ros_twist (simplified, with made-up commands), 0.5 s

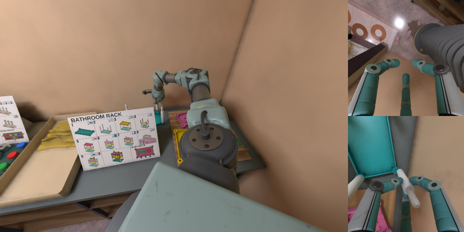R 472 -720 136, 29 -22 -93, 16 -95 27, 17, tips 0 -16 146, 15 8 146, -15 8 146. L 299 324 361, 0 0 -100, 0 -100 0, 34, tips 0 25 146, 21 -12 147, -21 -12 147. Base. Head -67 43. Camera 58 -78 679, 29 -68 -68, -92 -39 0

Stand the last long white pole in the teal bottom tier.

right_twist: {linear: {x: 0.000, y: 0.000, z: -0.013}, angular: {x: 0.07, y: 0.15, z: 0.00}}
right_gripper: {position: 0.001}
right_thumb: {thumb_x: 0.000, thumb_y: 0.019, thumb_z: -0.014}
right_index: {index_x: -0.021, index_y: -0.010, index_z: -0.017}
right_middle: {middle_x: 0.023, middle_y: -0.014, middle_z: -0.023}
left_twist: {linear: {x: 0.000, y: 0.000, z: 0.000}, angular: {x: 0.00, y: 0.00, z: 0.00}}
left_gripper: {position: 0.034}
left_thumb: {thumb_x: 0.000, thumb_y: 0.000, thumb_z: 0.000}
left_index: {index_x: 0.000, index_y: 0.000, index_z: 0.000}
left_middle: {middle_x: 0.000, middle_y: 0.000, middle_z: 0.000}
cmd_vel: {linear: {x: 0.000, y: 0.000}, angular: {z: 0.000}}
head: {pan: 0.00, tilt: 0.00}
